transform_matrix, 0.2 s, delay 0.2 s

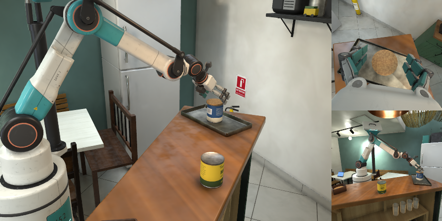R 560 652 123, 32 63 -71, 89 -46 0, 107. Camera 786 -704 594, -31 88 -37, 94 33 0
matrix: 0.324 0.890 0.322 0.560 0.628 -0.457 0.630 0.652 0.707 -0.002 -0.707 0.123; gripper: 0.107

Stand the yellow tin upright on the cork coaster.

matrix: 0.330 0.886 0.327 0.562 0.626 -0.464 0.626 0.644 0.706 -0.002 -0.708 0.127; gripper: 0.112
